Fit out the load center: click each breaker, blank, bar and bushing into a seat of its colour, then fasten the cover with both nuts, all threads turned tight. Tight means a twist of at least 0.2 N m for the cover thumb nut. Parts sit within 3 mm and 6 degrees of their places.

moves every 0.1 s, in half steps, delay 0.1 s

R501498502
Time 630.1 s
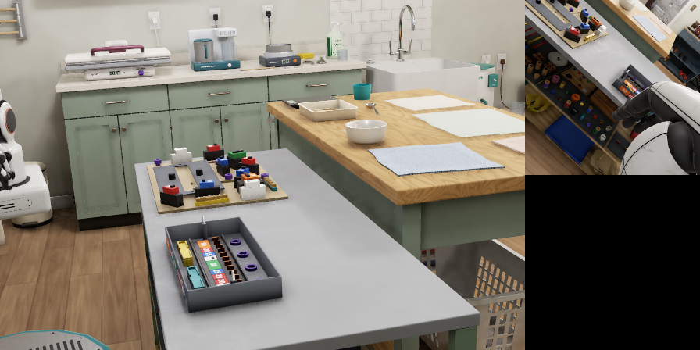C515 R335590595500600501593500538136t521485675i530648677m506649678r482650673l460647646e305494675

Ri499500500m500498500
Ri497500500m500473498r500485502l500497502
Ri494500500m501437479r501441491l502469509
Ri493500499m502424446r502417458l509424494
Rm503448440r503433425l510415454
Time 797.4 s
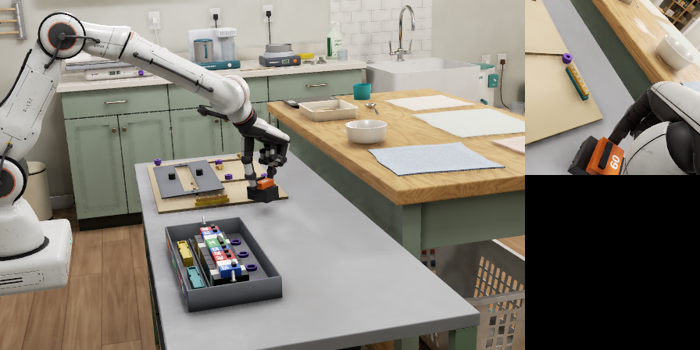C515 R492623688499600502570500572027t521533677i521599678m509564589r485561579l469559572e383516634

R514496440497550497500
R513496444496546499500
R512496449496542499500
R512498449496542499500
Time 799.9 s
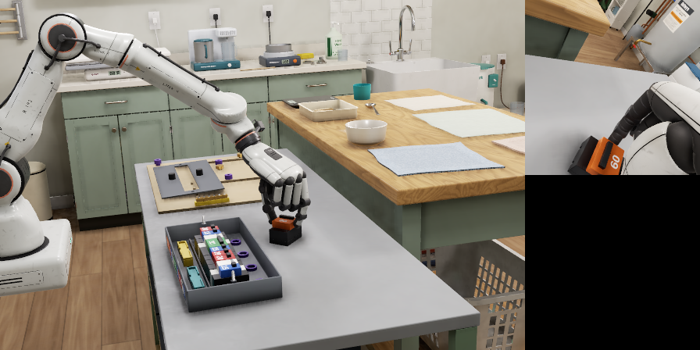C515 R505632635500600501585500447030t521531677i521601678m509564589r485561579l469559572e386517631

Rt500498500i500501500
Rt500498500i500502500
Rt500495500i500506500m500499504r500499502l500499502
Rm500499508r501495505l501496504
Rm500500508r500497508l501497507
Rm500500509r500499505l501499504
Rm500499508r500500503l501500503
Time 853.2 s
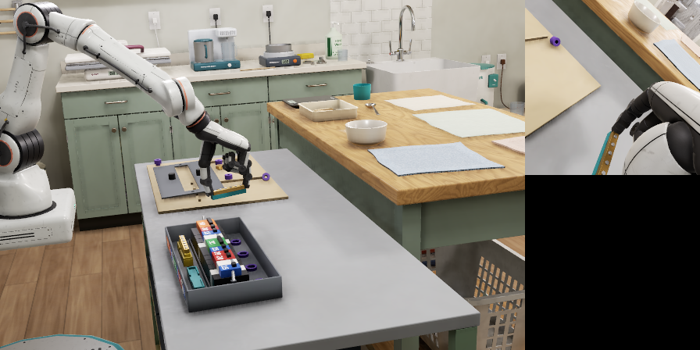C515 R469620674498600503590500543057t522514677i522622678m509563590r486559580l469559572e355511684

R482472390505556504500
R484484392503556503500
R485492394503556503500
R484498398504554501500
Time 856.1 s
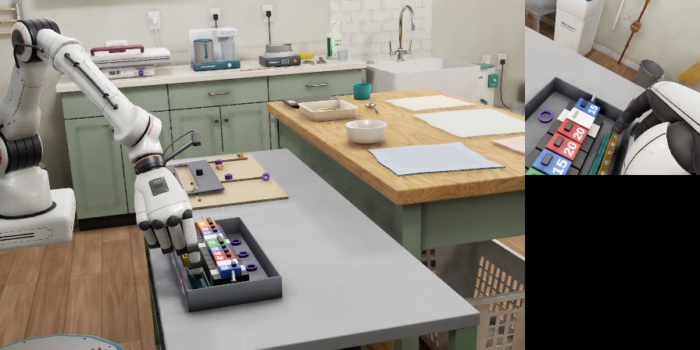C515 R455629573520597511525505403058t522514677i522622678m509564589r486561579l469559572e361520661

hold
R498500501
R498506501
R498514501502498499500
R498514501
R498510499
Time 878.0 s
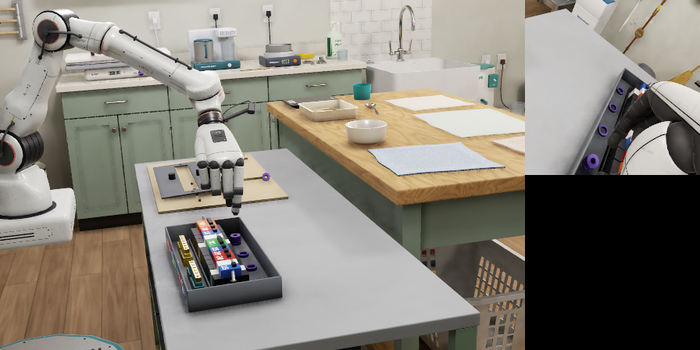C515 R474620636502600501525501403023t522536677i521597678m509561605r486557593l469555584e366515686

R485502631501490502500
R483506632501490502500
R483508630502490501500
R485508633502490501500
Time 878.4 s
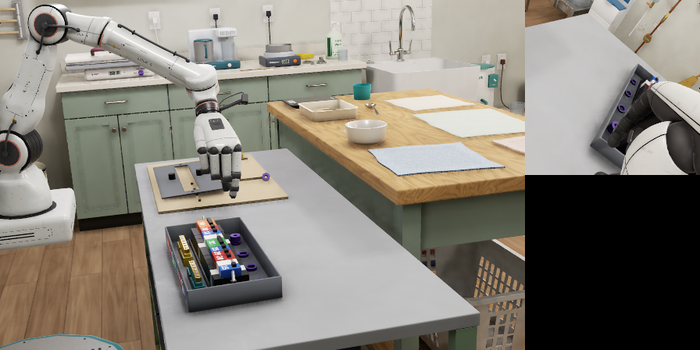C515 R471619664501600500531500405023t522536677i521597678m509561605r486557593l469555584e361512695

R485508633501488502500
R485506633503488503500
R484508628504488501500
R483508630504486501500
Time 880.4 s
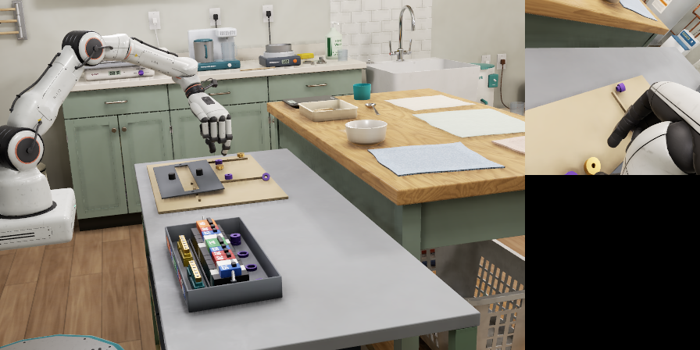C515 R455626802500600499566499425023t522535677i521597678m509561605r486557593l469555584e367534746

R497518534504498499500
R498512514
R498502501
hold
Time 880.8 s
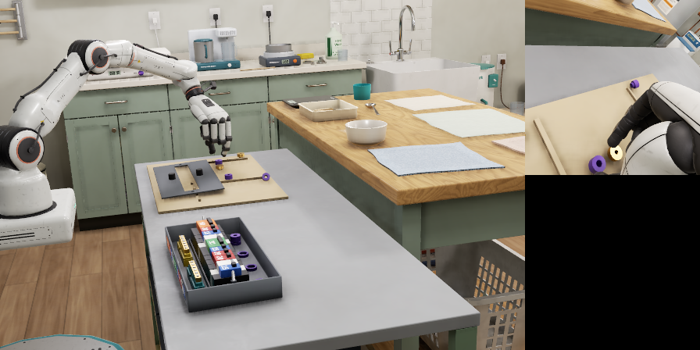C515 R454630811499600500567500426023t522535677i521597678m509561605r486557593l469555584e368540752

hold
hold
hold
R501498496
R502498494
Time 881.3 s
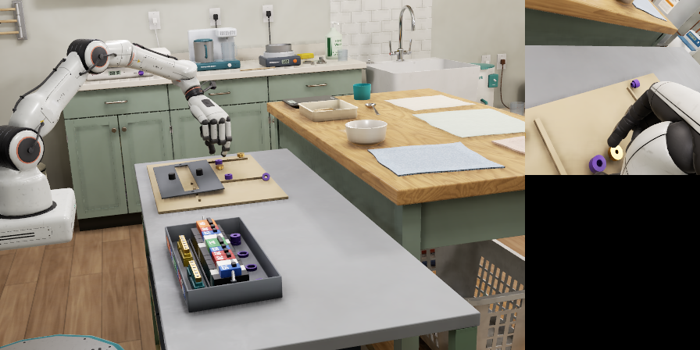C515 R454630811500600501567501426023t522535677i521597678m509561605r486557593l469555584e368539751

hold
hold
hold
R496510499
R495522496498498499500
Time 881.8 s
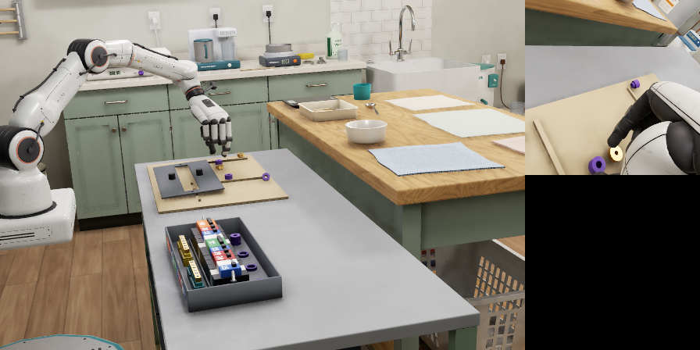C515 R454630810500600501567501426023t522535677i521597678m509561605r486557593l469555584e368539751

R495528496
R499522498
R499518498
R499514498
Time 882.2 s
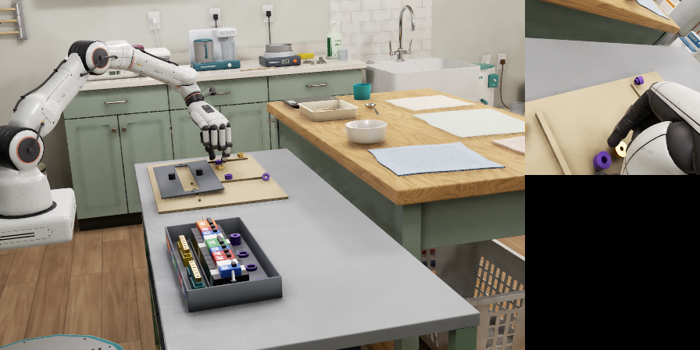C515 R454635810500600500568500427023t522535677i521597678m509561605r486557593l469555584e368541752

hold
hold
Rt500504500i500499501
R499498498t500506500i500497501
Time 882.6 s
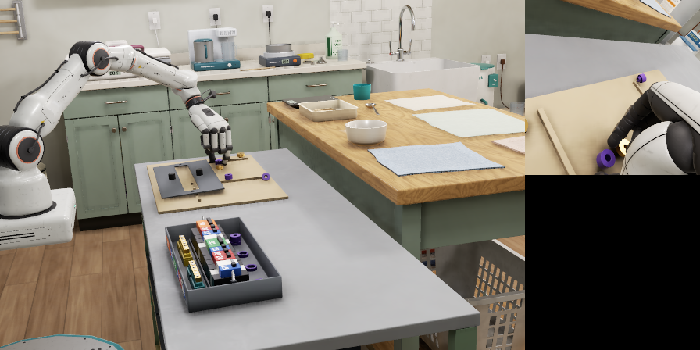C515 R454637810500600500568500427023t522535677i521597678m509561605r486557593l469555584e369541752

Rt500506500i500495500
Rt500506500i500493500
Rt499505500i500493500
Rt499505500i500494500
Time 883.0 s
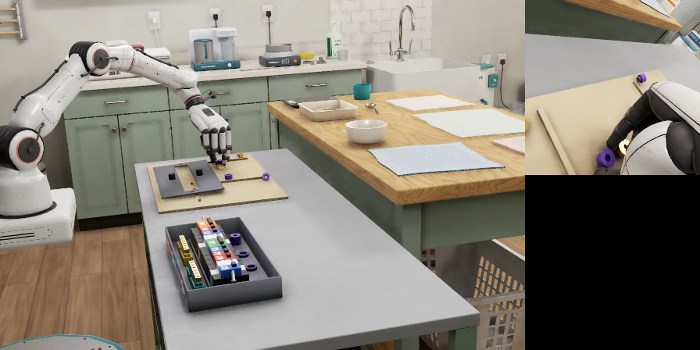C515 R454638810500600500568500427013t522542677i522593678m509561605r486557593l469555584e369541752

Rt500505500i501493500
Rt501503499i501495499
Rt501508497i501490497m500500497r500500498l501500498
Rt501514495i502486495m500499495r500500496l501501496
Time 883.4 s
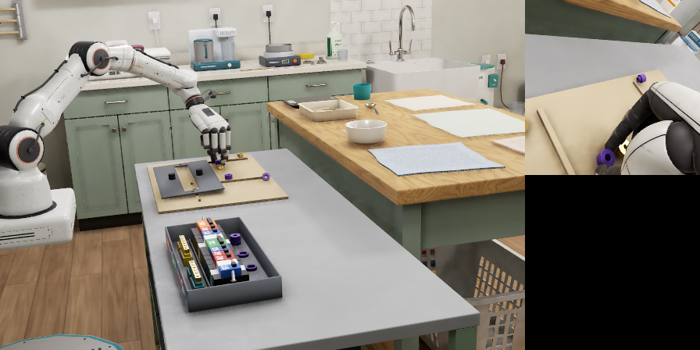C515 R454637810500600500568500427008t521545677i522588679m509562605r486557593l469555584e369541752

Rt501516495i502486495r500500496
Rt501516495i503485495m500500495r500500496l501501496
Rm500500495r500500496l501501497
Rt500515496m500500496r500501496l501501497
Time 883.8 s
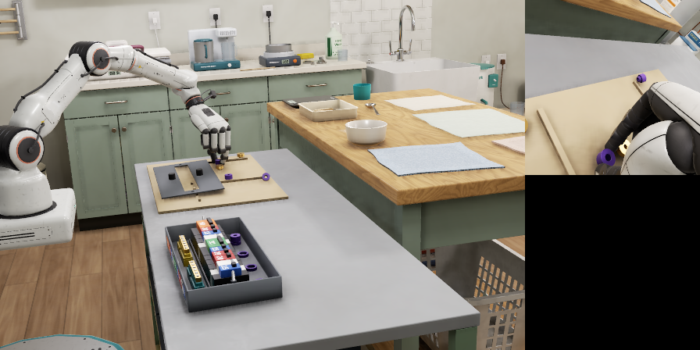C515 R454638810500600500568500427006t522547676i522587678m509561600r486557589l470557580e369541752

Rm500500496r500501496l500501497
R499494498m500500496r500501496l500501497
R500472494m500500496r499501496l500501497
R501450482500502500500m500501496l500501497
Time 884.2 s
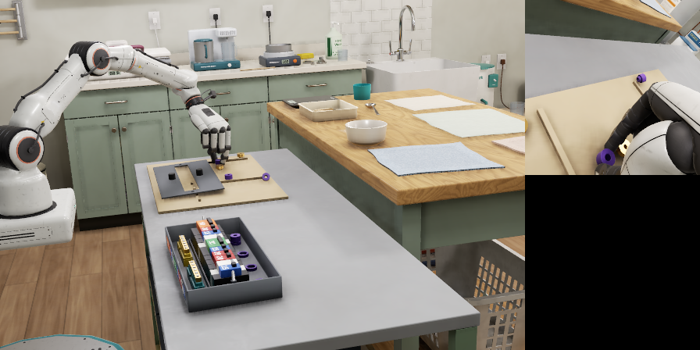C515 R454638810500600500568500427006t522547676i523587678m510561595r486558584l470558576e369541752

R505444450502504501500r499502498
R510456418502504501500
R513470392501506502500t501515496m500502498r500502499l500500499
R512482379501508502500
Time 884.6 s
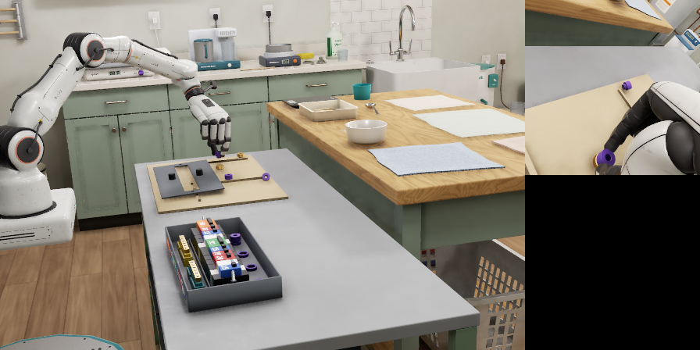C515 R455628800500600501566501425006t521547676i523586678m510562590r486559580l469559573e367533745

R515488369501508502500
R514490373501508502500
R517490370501510502500
R514490371501510502500
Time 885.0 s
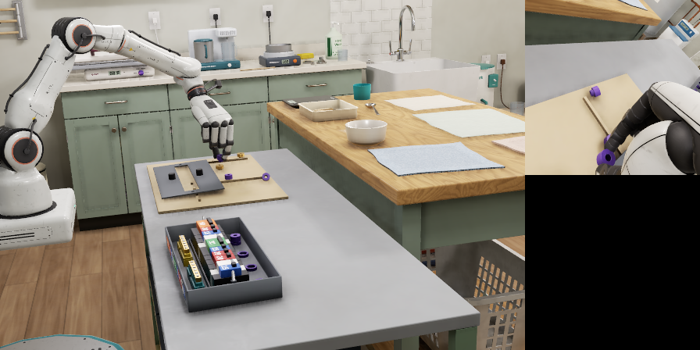C515 R459625773498600503562504422007t521547676i523586678m510564589r486560580l469559572e364521730

R515488367501510502500
R515488369501510502500
R515490369501510502500
R514490371501510502500
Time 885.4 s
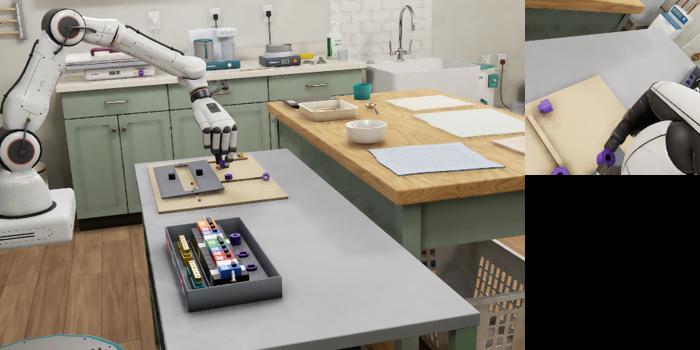C515 R462623746496600506556507418007t521547676i523586678m510564589r486560580l469559572e361515717

R514490373502512501500t503515496i501486496r499501499
R515488369500512500500
R514490373499510502500
R516490372501512502500
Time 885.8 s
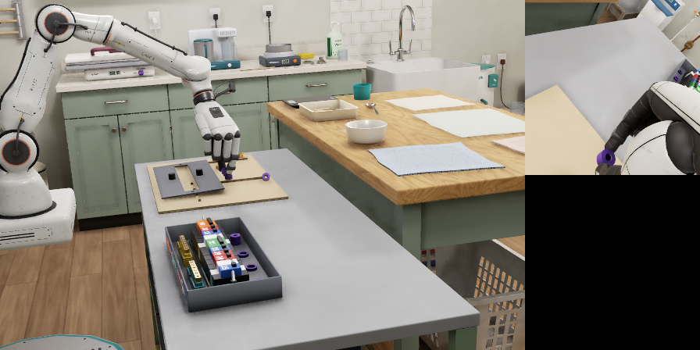C515 R466622718495599509549511414007t522547676i522586678m510564589r485561579l469559572e359512707

R516490372502512501500
R515490369502512501500
R513490369502510501500
R514492371502510501500
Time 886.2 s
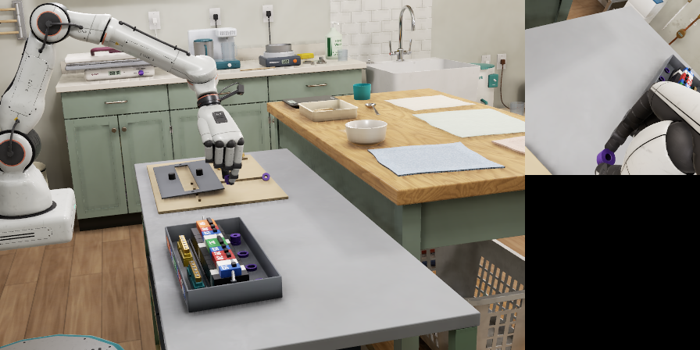C515 R469620690494599513542514410006t522548676i522586678m510564589r485561579l469559572e360512699

R514490371500510500500
R515490369500510500500
R514490373502510501500
R514490371502510501500
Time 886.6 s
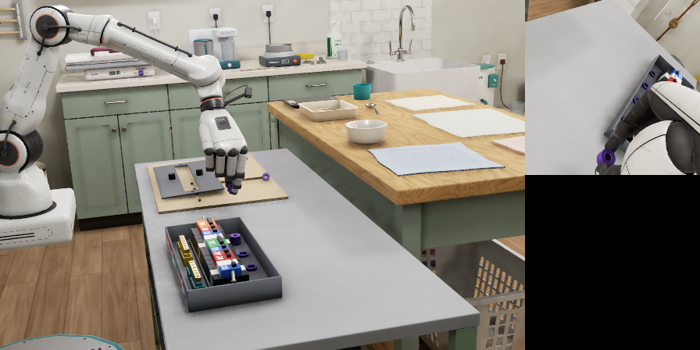C515 R473618662494599516535517408006t522548676i522586678m510564589r485561579l469559572e364514691

R514490373500510500500
R514490371500510500500
R514492373500508500500
R513496377501506498500
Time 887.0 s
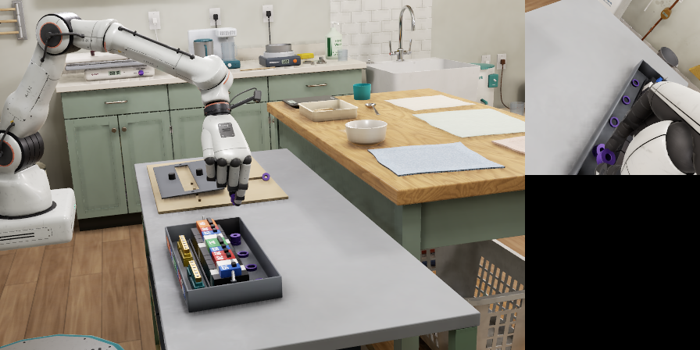C515 R476616635494598519528520406006t522548676i522586678m510564589r485561579l469559572e371519681

R512516394501506498500
R509540415498506499500
R504560454
R502566484
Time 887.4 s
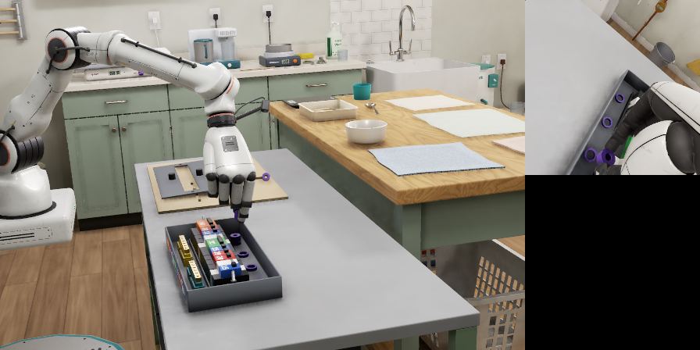C515 R479620611494598521524522405006t522548676i522586678m510564589r485561579l469559572e379528670

R501558502499500498500
R499544504
R497520503
R497504503
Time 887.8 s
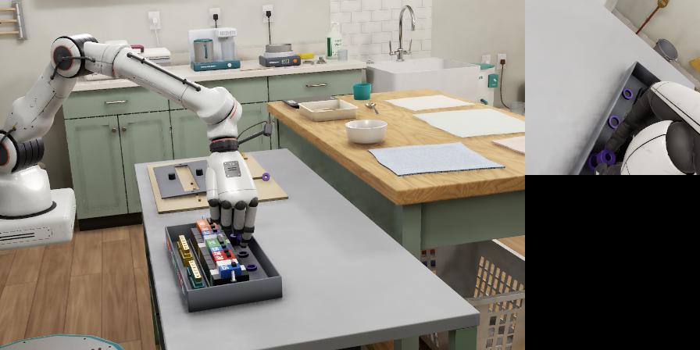C515 R480633609494598521524522405006t522548676i522586678m510564589r485561579l469559572e382531668

hold
R499498502
hold
hold
R497496503
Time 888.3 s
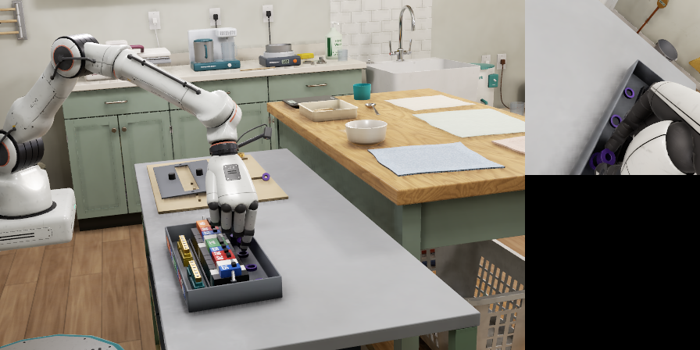C515 R480634609494598521524521405006t522548676i522586678m510564589r485561579l469559572e382531668

R496496505
hold
hold
hold
R498508501
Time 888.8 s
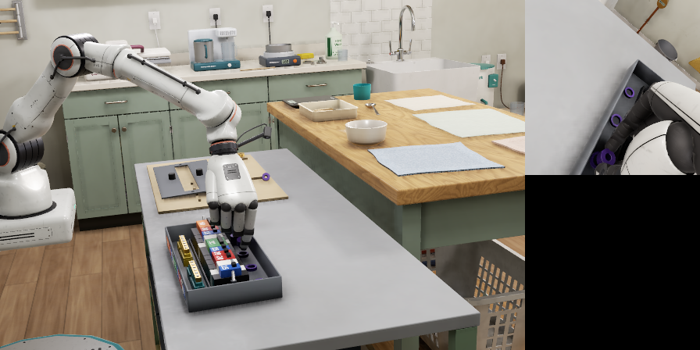C515 R480633609495598521524521405006t522548676i522586678m510564589r485561579l469559572e382531668

R498516499499500498500
R498518499
R498510499
R499504498
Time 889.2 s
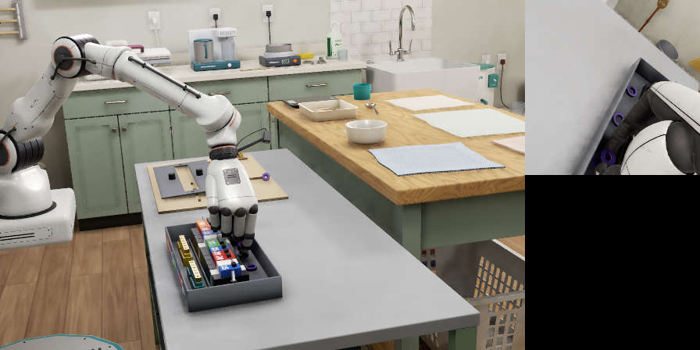C515 R480636609495598520524521405006t522548676i522586678m510564589r485561579l469559572e382531668

R499498496498500499500
R498498501488500497500
R495498509479500494500
R496500514473500493500
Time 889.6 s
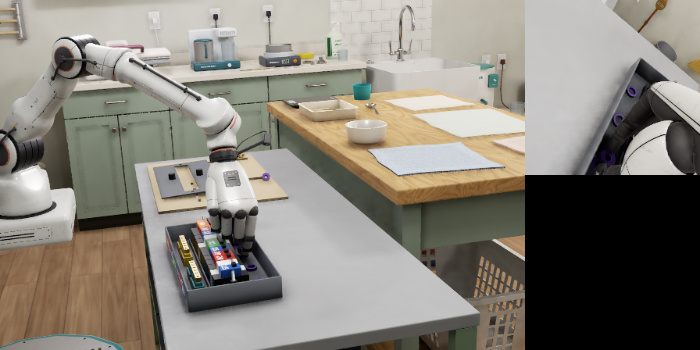C515 R480637608496598517524517405007t522547677i522586678m510564588r485561579l469559572e382531668

R496504514473500493500
R497502510
R497498503494500498500
R498500501
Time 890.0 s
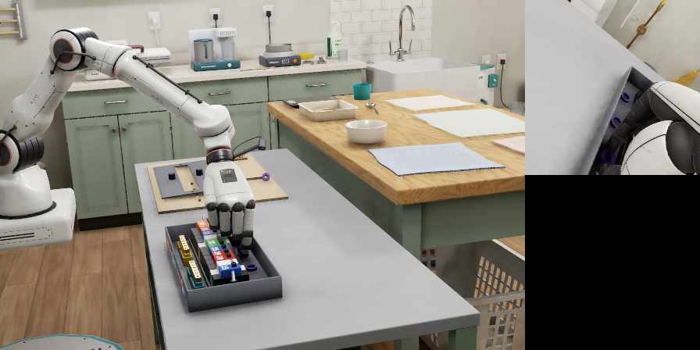C515 R480638610501600501525500403007t522547677i522586678m510564588r485561579l469559572e380527673

hold
Rt501511497i502489497
Rt500504499i500496499
Rt500499500i500501500
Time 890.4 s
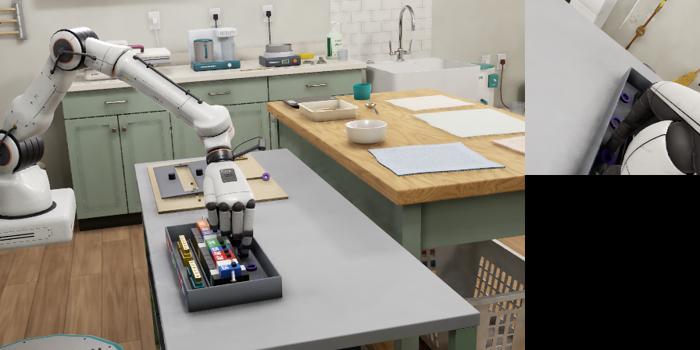C515 R480638610501600500525500403007t522547677i522586678m510564588r485561579l469559572e380527674

Rt500499500i500501500
Rt500498500i500502500
Rt500498500i499502500
Rt500494500i499505500m500499502r500499502l500499502
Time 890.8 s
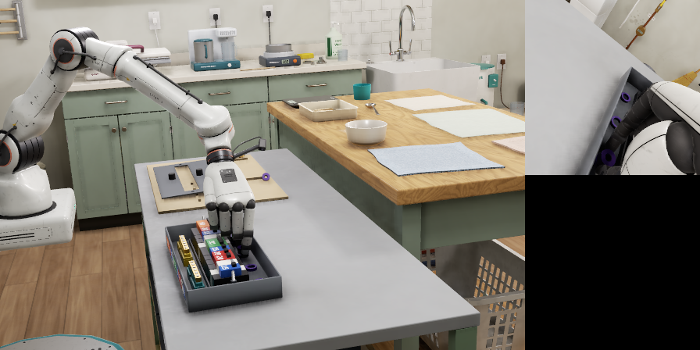C515 R480638610501600500525500403010t521545677i522588678m510564589r485561579l469559572e380527674

Rt500491500i499508500m500500503
Rt500493500i500507500m499498510r500497508l501497507
Rm499499506r500498505l501499505
Rm499499509r501496506l502497505
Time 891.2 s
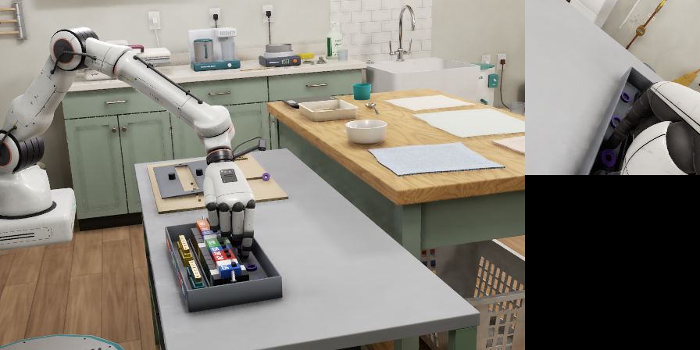C515 R480638610501600500525500403022t521537677i521596678m510563593r485559583l468557575e380527674

Rm500500508r501498505l501499506
Rm500500507
Rr500500503
Rm500500502r500501502
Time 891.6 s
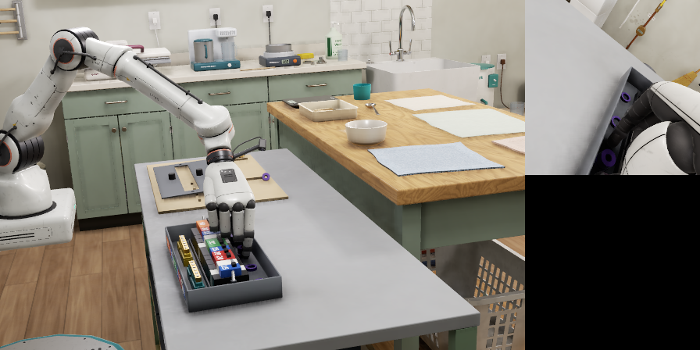C515 R480638610501600500525500403023t521536677i522598679m509562604r486556591l470555583e380527674

hold
Rr499501502
R498492501
R498472501
R497444503
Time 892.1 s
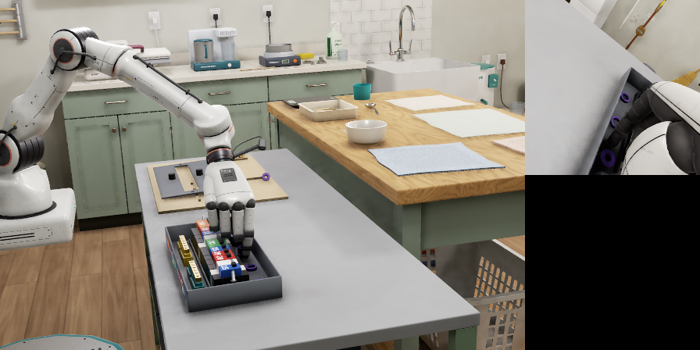C515 R480637610501600500524500403023t521536677i522598679m509561605r486557594l470555584e380527674

R497418512
R497410528
R492432568
R488468606
